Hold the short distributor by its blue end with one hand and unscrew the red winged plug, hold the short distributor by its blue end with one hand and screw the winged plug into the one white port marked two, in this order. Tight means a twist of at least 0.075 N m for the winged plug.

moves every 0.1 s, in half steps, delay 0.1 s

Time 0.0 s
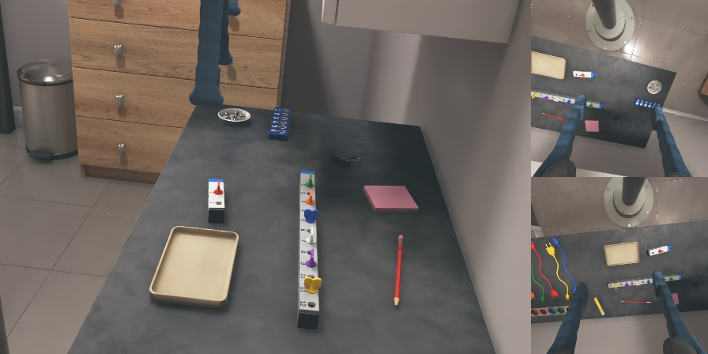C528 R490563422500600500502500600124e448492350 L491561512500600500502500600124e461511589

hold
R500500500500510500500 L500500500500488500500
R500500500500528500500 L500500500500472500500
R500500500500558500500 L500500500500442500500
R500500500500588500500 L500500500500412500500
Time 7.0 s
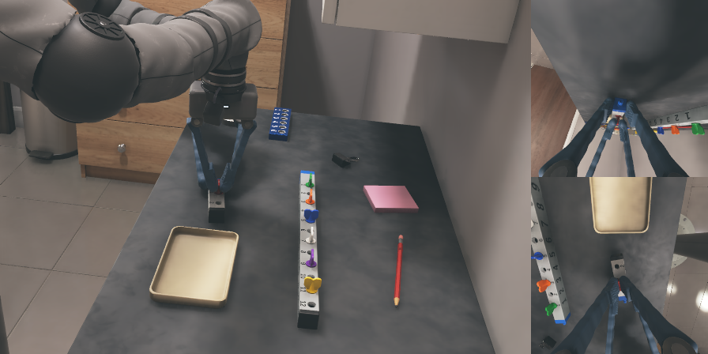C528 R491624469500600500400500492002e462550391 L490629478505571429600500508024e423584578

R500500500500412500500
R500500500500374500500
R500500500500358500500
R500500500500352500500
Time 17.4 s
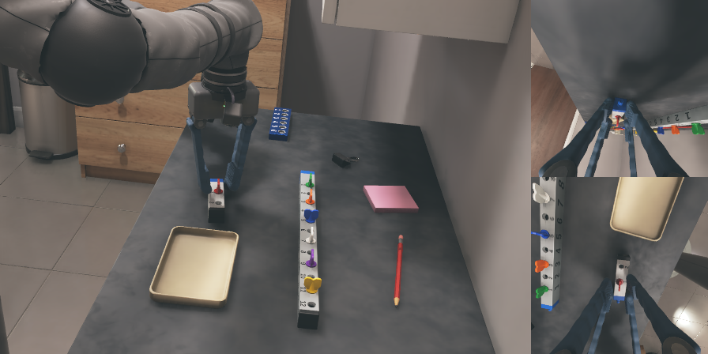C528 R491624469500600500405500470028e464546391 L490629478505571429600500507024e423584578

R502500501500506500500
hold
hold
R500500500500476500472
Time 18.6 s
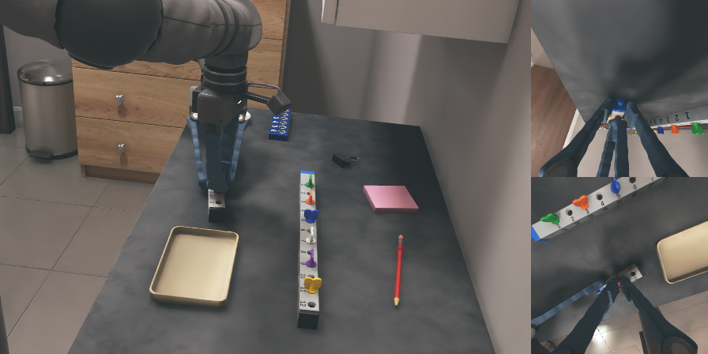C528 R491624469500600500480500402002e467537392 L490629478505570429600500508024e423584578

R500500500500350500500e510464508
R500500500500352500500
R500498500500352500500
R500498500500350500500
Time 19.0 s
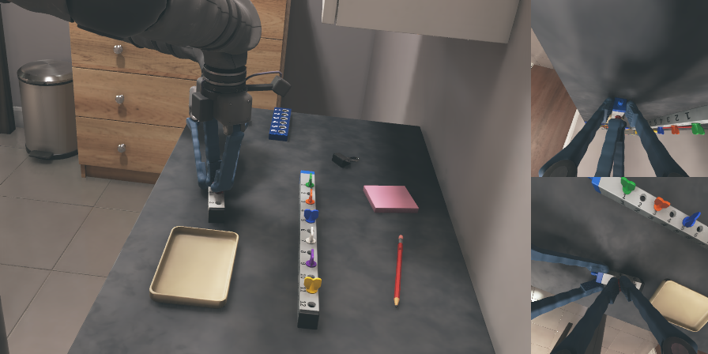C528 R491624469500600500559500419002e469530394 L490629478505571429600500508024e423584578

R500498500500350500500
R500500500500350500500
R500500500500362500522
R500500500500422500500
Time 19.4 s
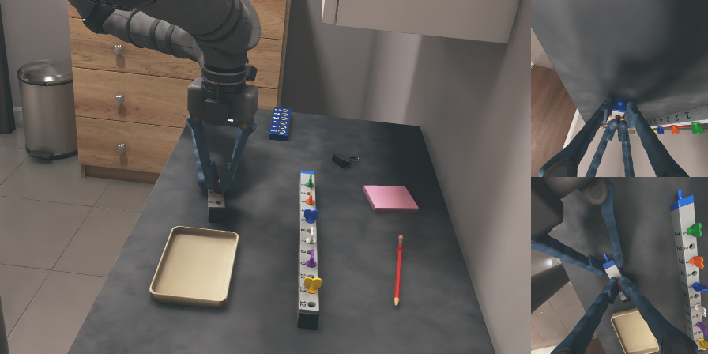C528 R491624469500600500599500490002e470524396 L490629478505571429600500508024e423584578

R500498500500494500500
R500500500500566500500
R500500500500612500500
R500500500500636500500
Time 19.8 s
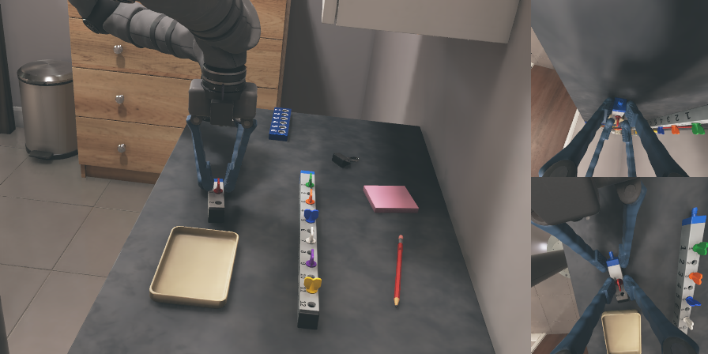C528 R491624469500600500599500485028e470524396 L490629478505571429600500507024e423584578

R501500498500646500500
R500500500500648500500
R501500498500650500500
R500500500500650500500e489546485
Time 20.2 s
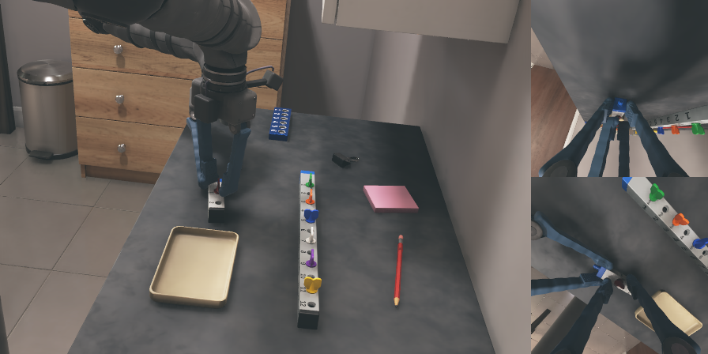C528 R491623469500600500565500424028e469528394 L490629478505571429600500507024e423584578

R500500500500650500500
R500502500500650500500
R500500500500650500500
R500500500500650500500
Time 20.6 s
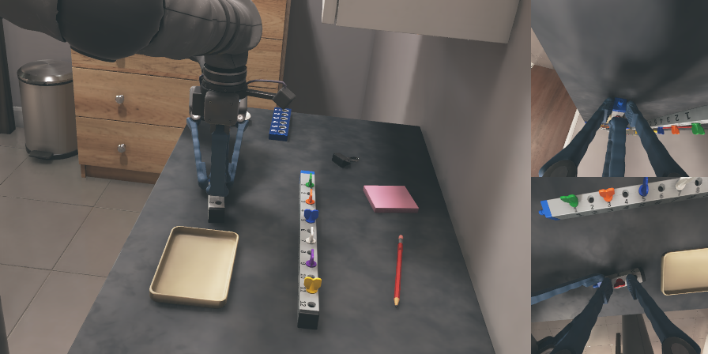C528 R491624469500600500476500403028e467537392 L490629478505571429600500507024e423584578

R500500500500648500500
R500502500500648500500
R500502500498638499472
R500500500498578499500
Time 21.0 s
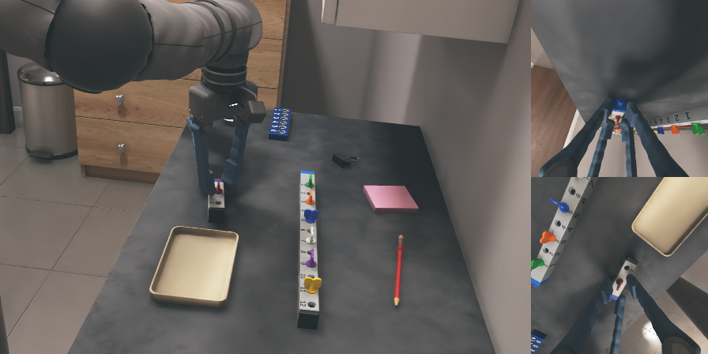C528 R491623469500600501418500443028e465542391 L490629478505571429600500507024e423584578

R500500500498506499500
R500500500500434500500
R500500500500388500500
R500498500500364500500
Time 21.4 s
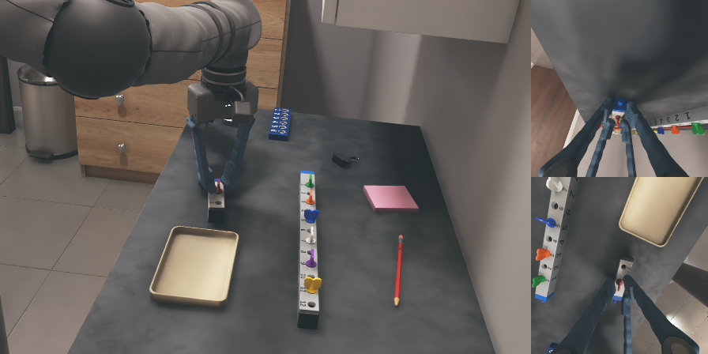C528 R491624469500600500416500446006e465544391 L490629478505571429600500507024e423584578

R500498500500354500500
R500498500500352500500
R500498500500352500500
R500498500500352500500
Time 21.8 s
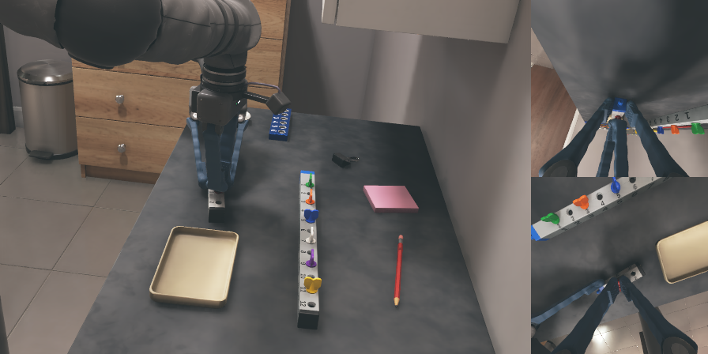C528 R491624469500600500480500402002e467536392 L490629478505570429600500508024e422584578

R500498500500350500500
R500500500500350500500
R500500500500350500500
R500500500500350500500
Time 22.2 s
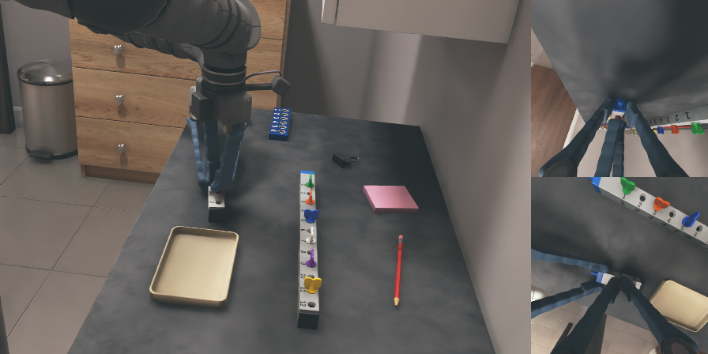C528 R491624469500600500559500420002e469529394 L490629478505570429600500508024e422584578

R500498500500350500500e506468513
R500498500500350500500e506470513
R500498500500358500500e504472512
R500498500500398500500
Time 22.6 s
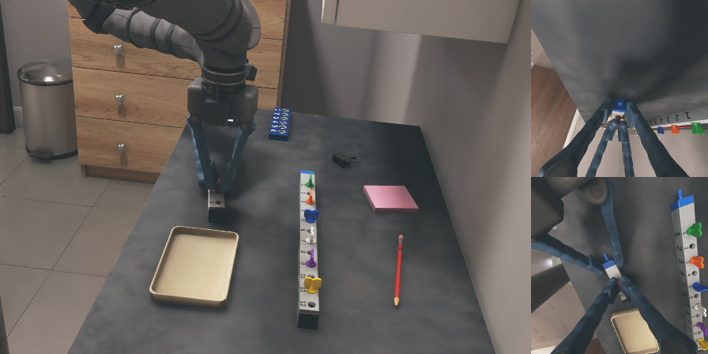C528 R491624469500600500599500490002e470524396 L490629478505571429600500508024e423584578

R500498500500442500500
R500500500
hold
hold
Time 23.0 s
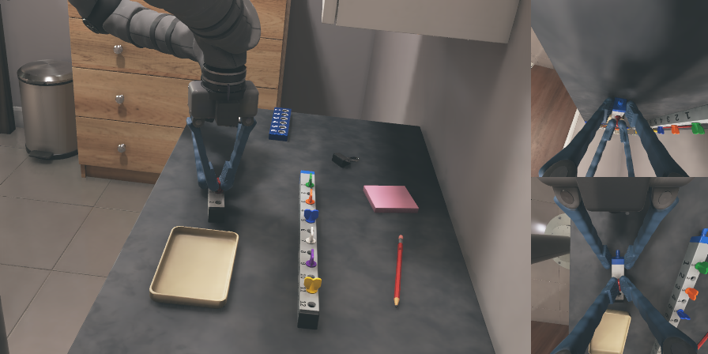C528 R491623469500600500597500525002e471521397 L490629478505571429600500507024e423584578

hold
R500498500500524500522
R500498500500554500500
R500500500500592500500
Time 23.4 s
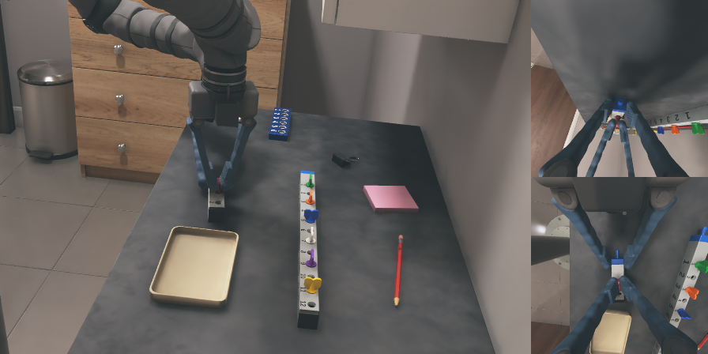C528 R491623469500600500598500519002e471521397 L490629478505571429600500507024e423584578

R500500500500620500500
R500500500500638500500
R500500500500646500500
R500500500500648500500
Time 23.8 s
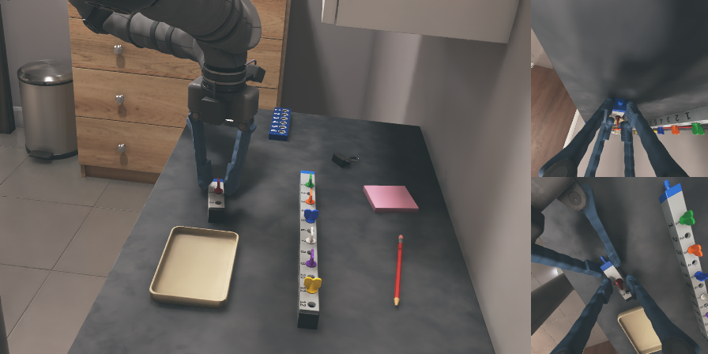C528 R491623469500600500585500447028e470526395 L490629478505571429600500507024e423584578

R500500500500648500500
R500500500500648500500
R500500500500650500500
R500502500500650500500
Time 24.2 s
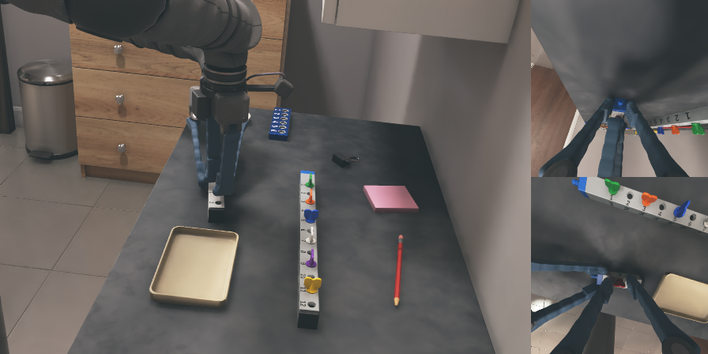C528 R491623469500600500528500404028e469530393 L490629478505571429600500507024e423584578

R501502498498650499500
R500500500498650499500e486550492
R500500500500650500500
R500500500500650500500
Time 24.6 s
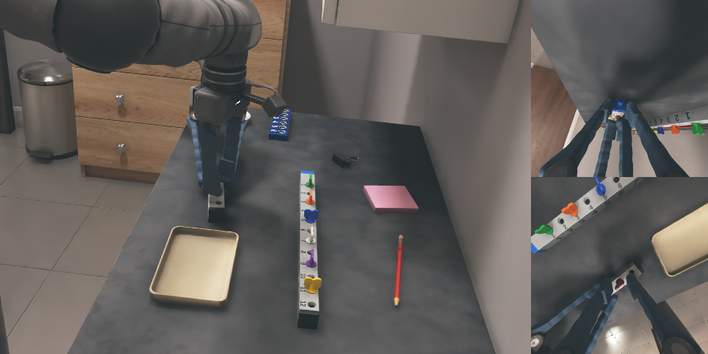C528 R491623469500600500448500415028e467537392 L490629478505571429600500507024e423584578

R500500500500638500472
R500500500500578500500
R500500500500506500500
R500500500500434500500
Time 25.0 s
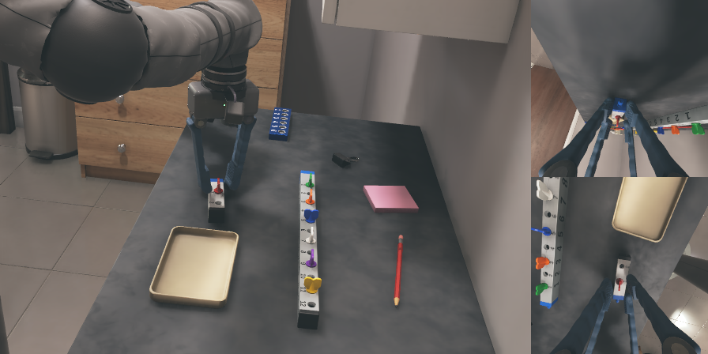C528 R491623469500600500407500462028e464545391 L490629478505571429600500507024e423584578

R500500500500388500500
R500500500500364500500
R500500500500354500500
R500500500500352500500
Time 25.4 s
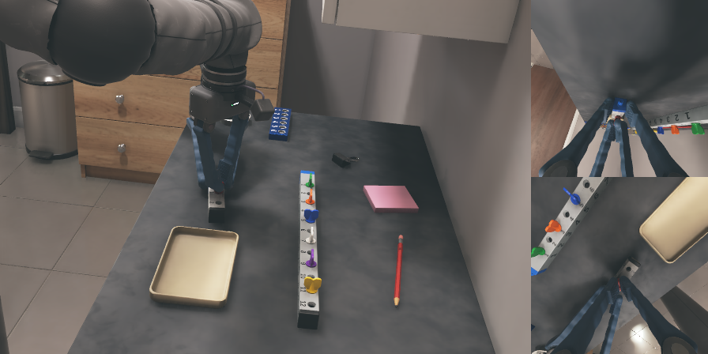C528 R491623469500600500451500413002e467538391 L490629478506571429600500508024e423584578

R500500500500350500500
R500500500500350500500
R500500500500350500500
R500498500500350500500
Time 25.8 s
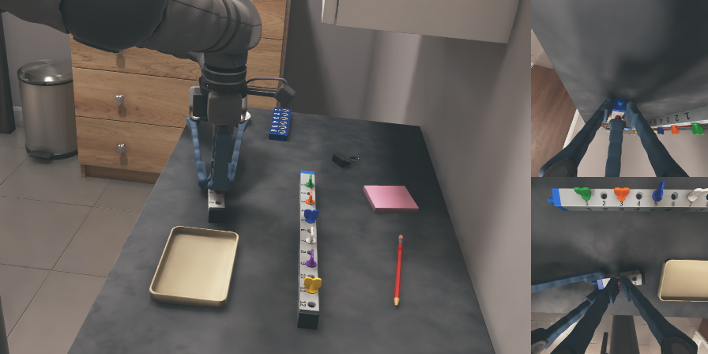C528 R491623469500600500522500402002e468533393 L490629478505571429600500508024e423584578

R500498500500350500500
R500500500500352500500
R500500500500352500500
R500500500500352500500
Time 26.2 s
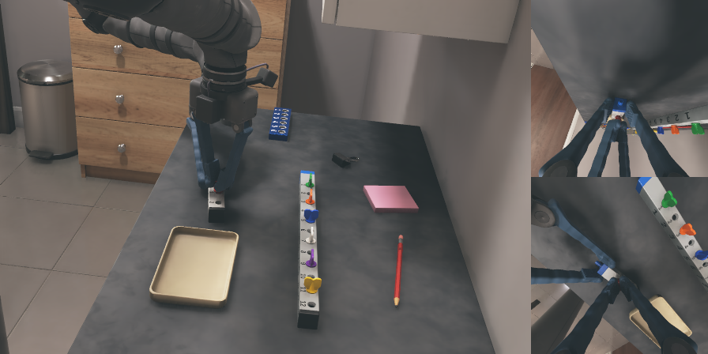C528 R491623469500600500587500450002e470526395 L490629478505571429600500508024e423584578

R500498500500358500500
R500498500500396500500
R500496500500440500500
R500494500
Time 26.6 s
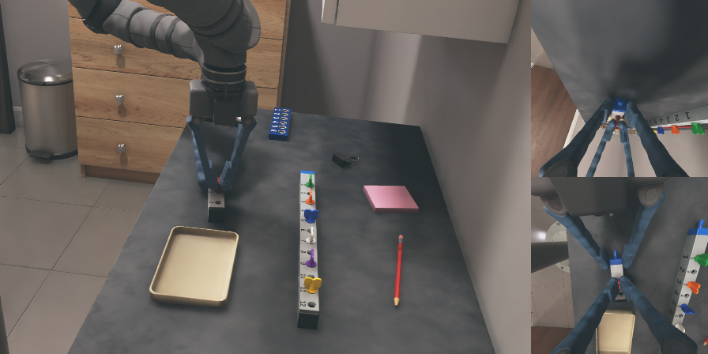C528 R491623469500600500598500519002e471521397 L490629478505571429600500507024e423584578

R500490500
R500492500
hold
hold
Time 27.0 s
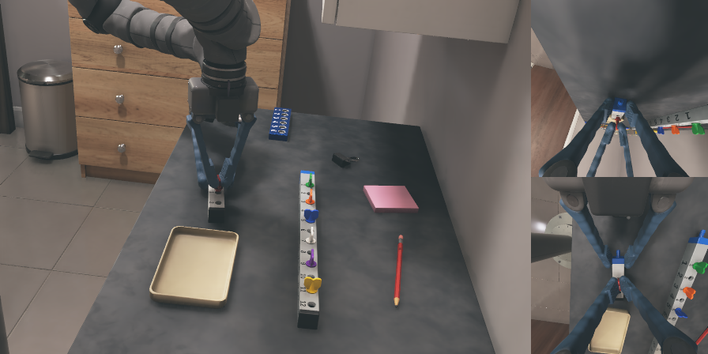C528 R491622469500600500597500525002e471519397 L490629478505571429600500507024e423584578

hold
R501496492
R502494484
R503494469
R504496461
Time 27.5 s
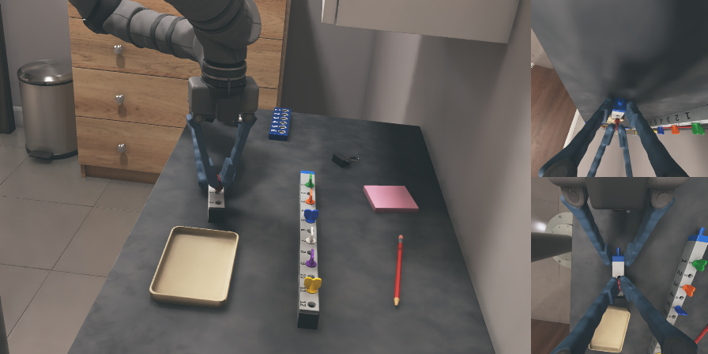C528 R491621467500600500597500525003e471518395 L490629478505571429600500507024e423584578

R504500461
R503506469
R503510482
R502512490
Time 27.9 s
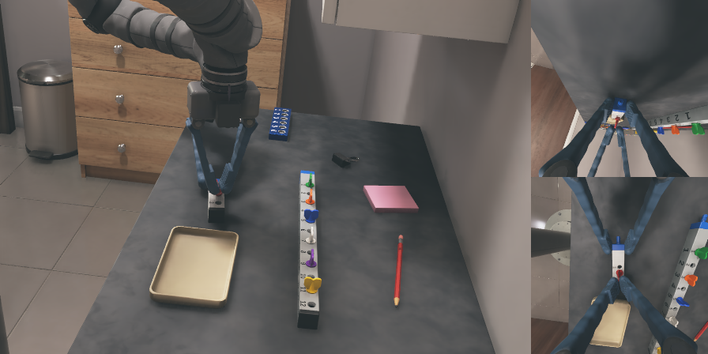C528 R492621462500600500597500525001e470518391 L490629478505571429600500507024e423584578

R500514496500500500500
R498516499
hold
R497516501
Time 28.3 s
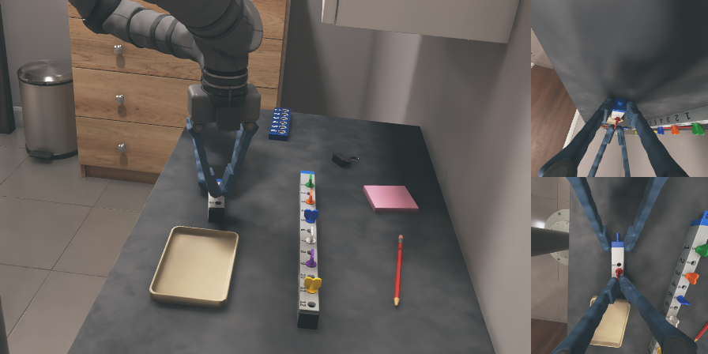C528 R492622461500600501597500525001e470518390 L490629478505571429600500508024e423584578

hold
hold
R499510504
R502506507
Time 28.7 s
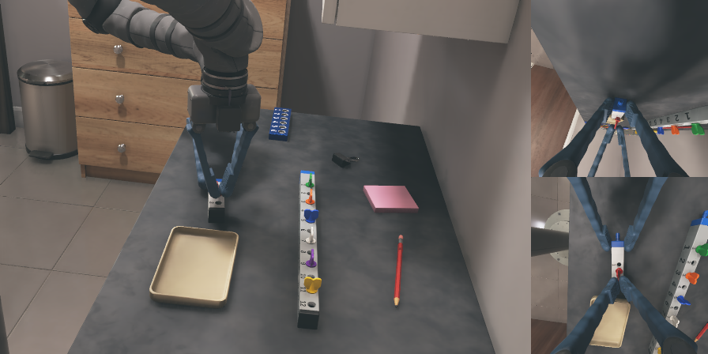C528 R492622461500600501597500525001e470518390 L490629478505571429600500508024e423584578

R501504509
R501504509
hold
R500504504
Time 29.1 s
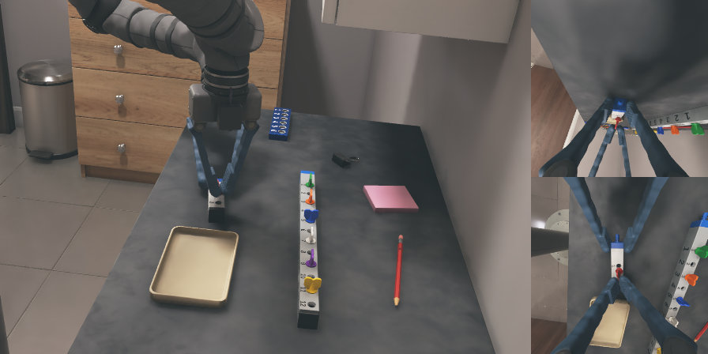C528 R492622462500600500597500525001e470518391 L490629479505571429600500508024e423584578

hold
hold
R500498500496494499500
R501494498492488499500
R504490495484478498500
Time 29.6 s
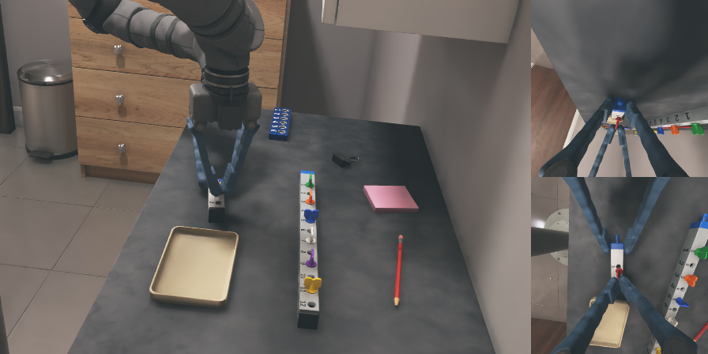C528 R492622462500600499596500528000e470518392 L490629478505571429600500507024e423584578

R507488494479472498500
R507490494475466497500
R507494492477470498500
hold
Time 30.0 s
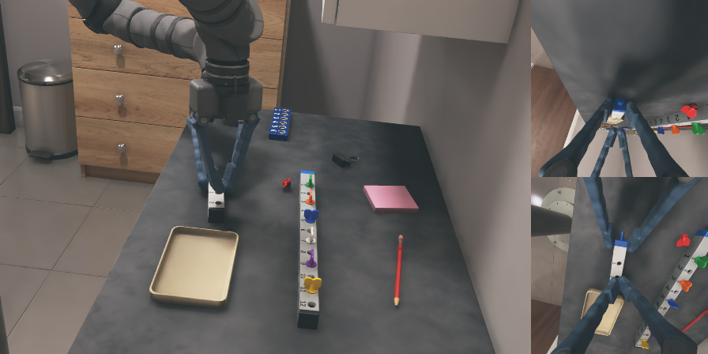C528 R493620461502599489591503541000e471514398 L490629478505571429600500507024e423584578

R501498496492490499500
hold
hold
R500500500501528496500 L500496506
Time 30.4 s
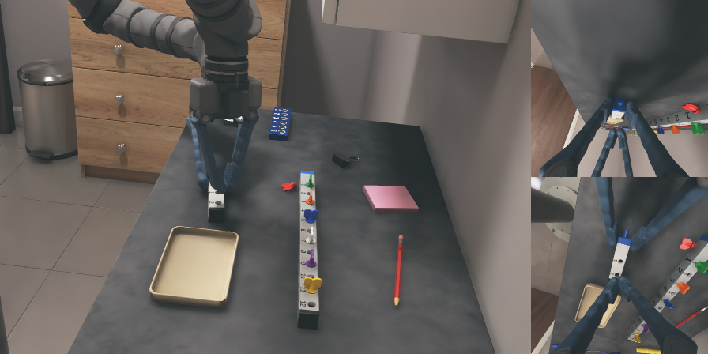C528 R494620460504599484588504547000e471512402 L490629478505571429600500507024e423584578

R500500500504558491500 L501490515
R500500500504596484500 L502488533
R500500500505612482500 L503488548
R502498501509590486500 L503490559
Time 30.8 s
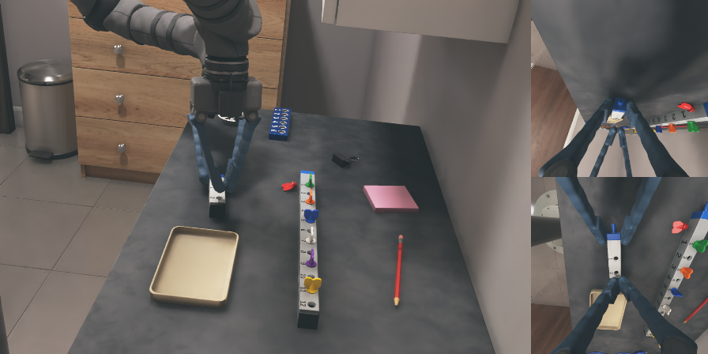C528 R494620460503599484599499515000e471513401 L490627481506571430600500508024e422583580

R503494503515554493510 L505494566
R505488504526524499507 L504496568
R508482507535510503508 L505496570
R511480511542506503500 L505498570
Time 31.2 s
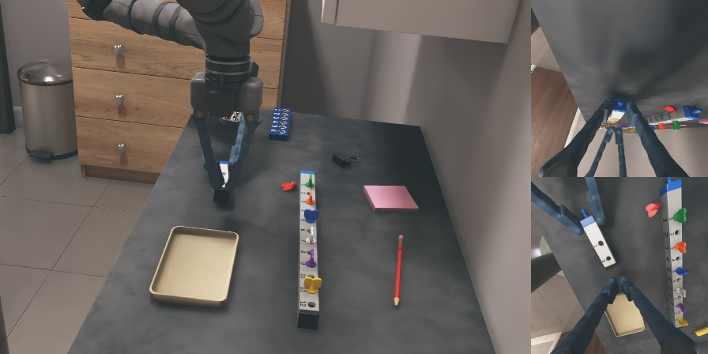C528 R494619461503600492598496483010e471516396 L491626492505571429600500507024e420579586

R511478515545504504504 L505500570
R514478520548504503500 L505500570
R516478521550504504500 L505500570
R515480523552506505500 L505502572
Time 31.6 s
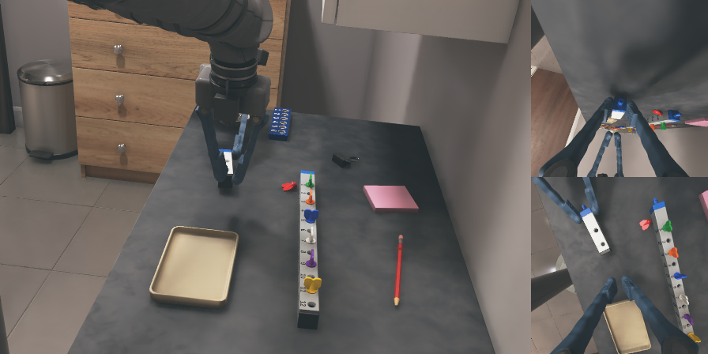C528 R496615463502599517598502480010e467520381 L492626503505571429600500507024e417575592

R514482525552506505505 L505502572
R515484527550506504500 L505502570
R515486527550506504503 L505502570
R517488528550504504500 L504504568
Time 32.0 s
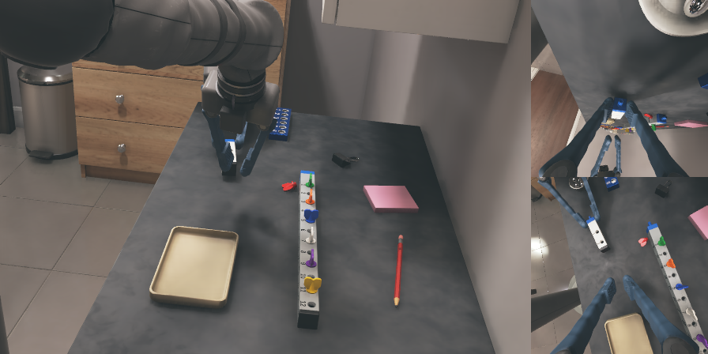C528 R499612467501590543597510478018e462529369 L493626515505571429600500507024e415570596

R517492528550506504503 L505504566
R517492528551506502500 L503504553
R515494527551506502503 L501502541
R515494527551508502500
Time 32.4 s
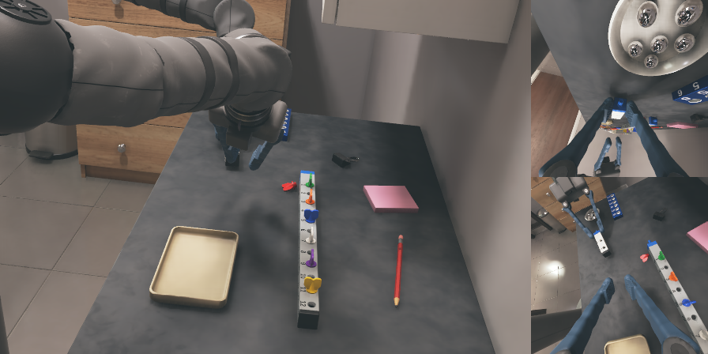C528 R501611472501575566596517479024e455541363 L494627525505571429600500507024e414566600

R517496528551508500503
R517498528549512500500 L500500504
R517500528548516497503
R518502526543522493500
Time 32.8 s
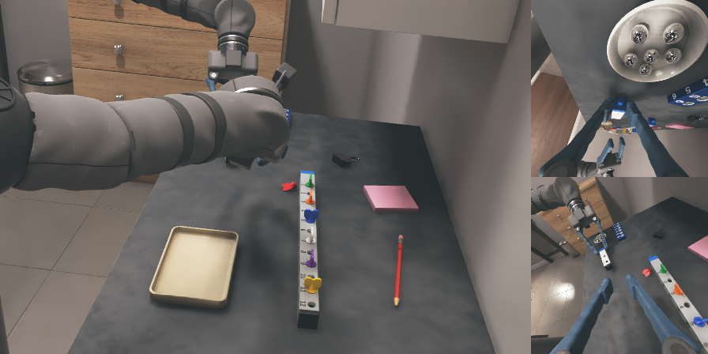C528 R504610477505552586595524480030e445559362 L494627527505571429600500507024e413565601

R519506524537530488503
R519508522527538487500
R520510520516542487500
R517510517507540488500e488504491
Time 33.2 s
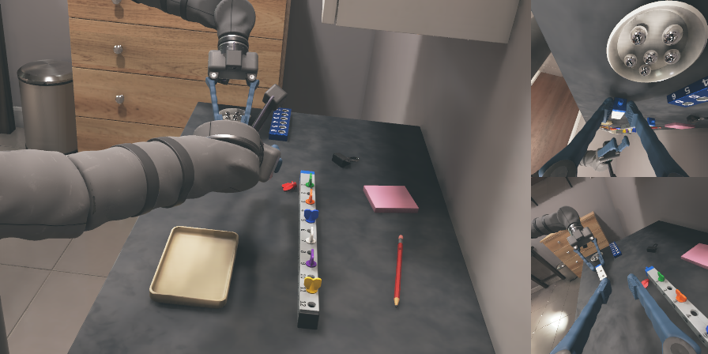C528 R508611481524536590592522467033e436570362 L494627527505571429600500507024e413565601

R511504517505532491500e519472490
R499492530507522492500e559426497
R503498520504522495500e593384508
R512508509498530495500
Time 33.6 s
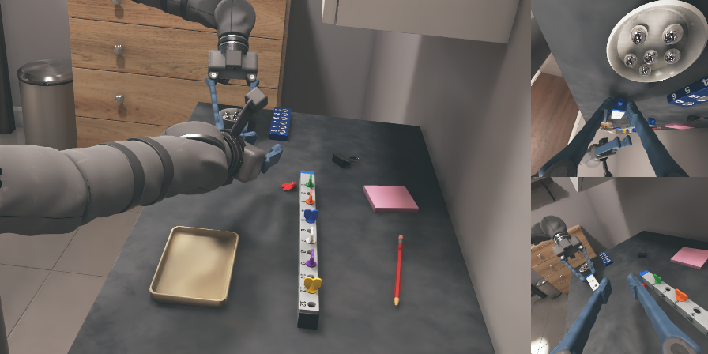C528 R508611486539532587587519454033e443561362 L494627527505571430600500507024e413565601

R524522494494540493500
R526526493490548492500
R524528498488550491500
R520528503488550491500e524514565
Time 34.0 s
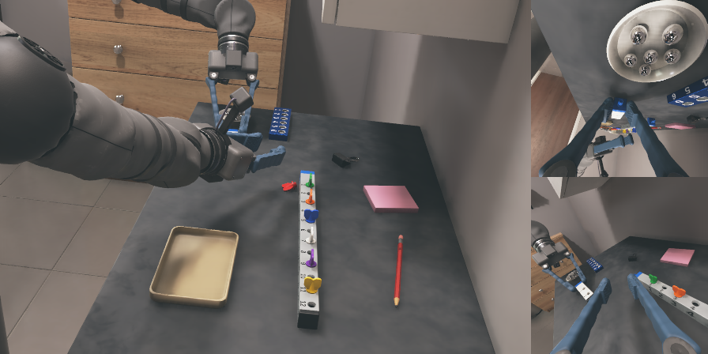C528 R511613485556532576576515437033e454549366 L494627527505571430600500507024e413565601

R517528506490550492500
R514528508490550492500
R514524508492550493500 L500500500
R513524505492550493500
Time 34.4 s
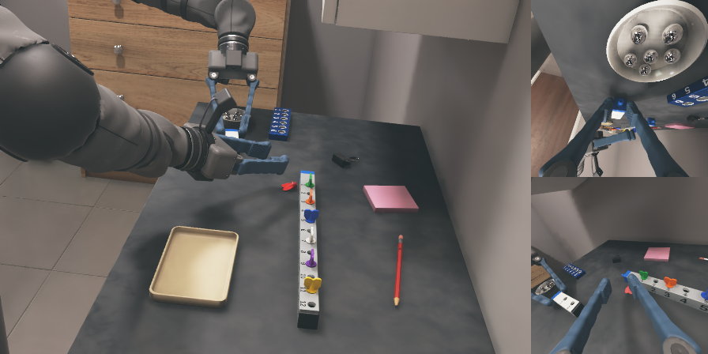C528 R514618486576533557557509418033e456553376 L494627527505571429600500507024e413565601

R514524503492550493500
R510524502492550493500
R508524501494548493500
R506522500494540493500e461566573
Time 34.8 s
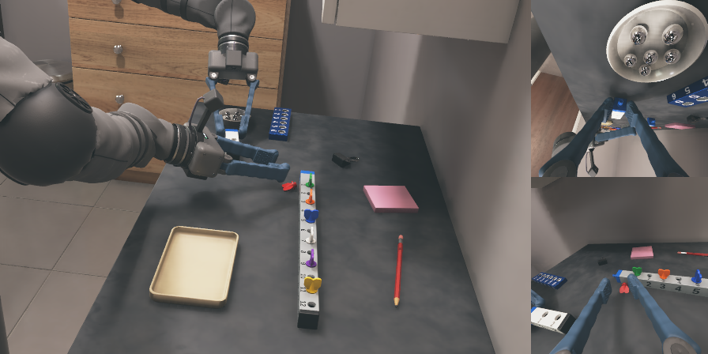C528 R516622487589532533534503406033e452566387 L494627527505571429600500507024e413565601

R505518498496532494500e468548561
R503510497498520495500
R501506498499512497500
hold
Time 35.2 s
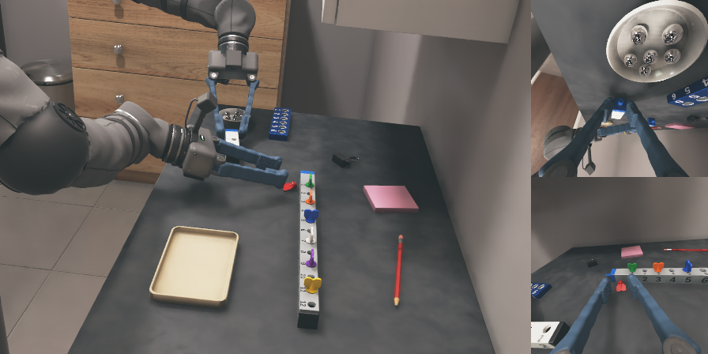C528 R517624486594529517518500402033e447575397 L494627527505571429600500507024e413565601

hold
hold
R506502502
R512506502500500500496
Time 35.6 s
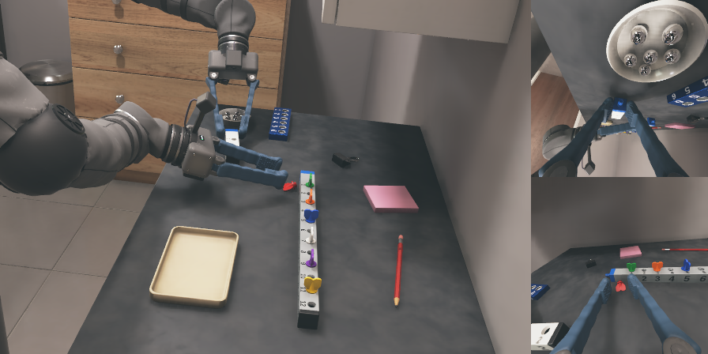C528 R517625486594529515516500401033e447576399 L494627527505571429600500507024e413565601

R522514504
R528520506
R526520506
R520518503
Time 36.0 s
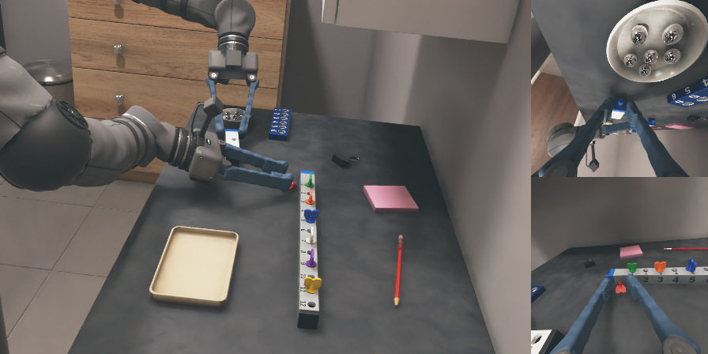C528 R521627487594529515516500401029e447575400 L494627527505571429600500507024e413565601

hold
hold
R502502501
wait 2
R500502500500500500489
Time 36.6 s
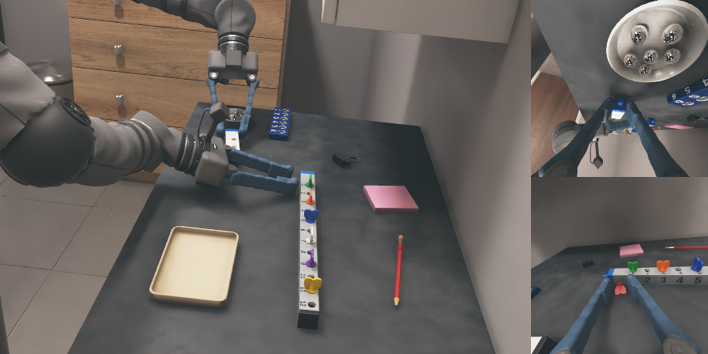C528 R522629487594529515516500401029e447575402 L494627527505571429600500507024e413565601

hold
hold
hold
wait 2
R501500498500500500497
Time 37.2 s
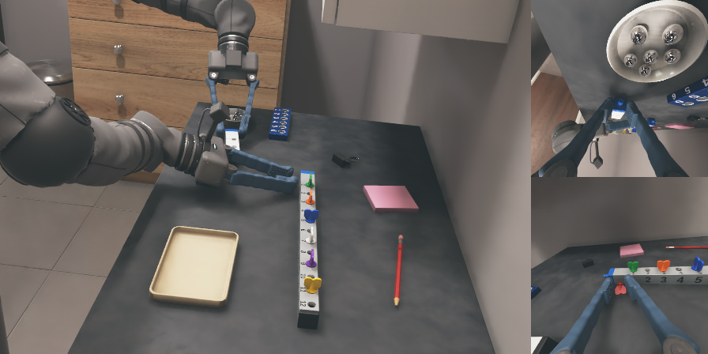C528 R522629487594529515516500401021e447575402 L494627527505571429600500507024e413565601

R501498498500500500497
R500496500500500500497
R500492500
R497488501
hold
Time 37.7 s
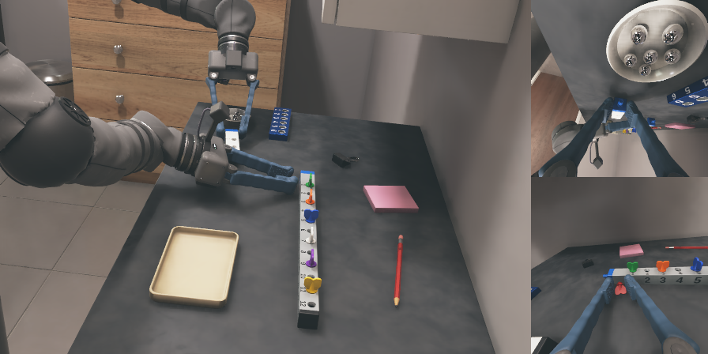C528 R522628487594529516516500401021e447575402 L494627527505571429600500507024e413565601

hold
hold
hold
R498496499500500506500
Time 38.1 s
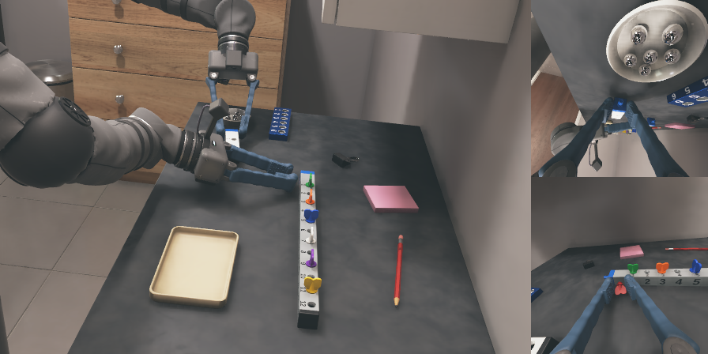C528 R522627487594529516516500401021e448575401 L494627527505571429600500507024e413565601

R493492495499502513500
R487486489499504525500
R482484480500506534500 L501500498
R478484474501508543500e515476465 L499500491
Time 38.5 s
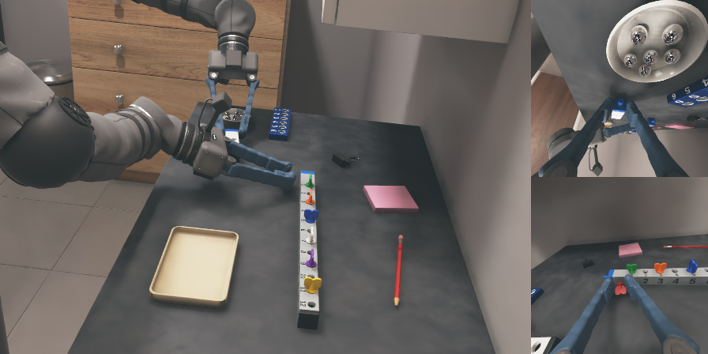C528 R521626486592537514515501401021e448574400 L494627527505571429600500507024e413565601

R472484472499508547500 L498500482500502500500
R471486470499508549500 L497500469500506500500
R470488467499506549500 L495500457500508500500
R469490464500506549500 L492500441500510500500
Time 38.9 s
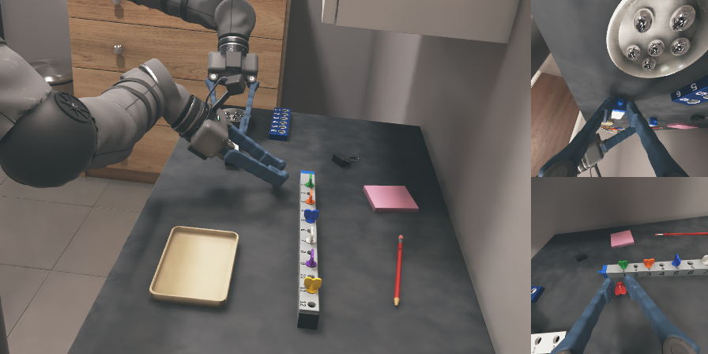C528 R517623482580559511510505401021e450571394 L494627524504571429600500506024e414566600

R468492466500508549500 L492498431500510500500
R469492464500508549500 L491498424500510500500
R468492466499508549500 L490498419500512500500e525530467
R466492466498508551500 L488498418500512500500
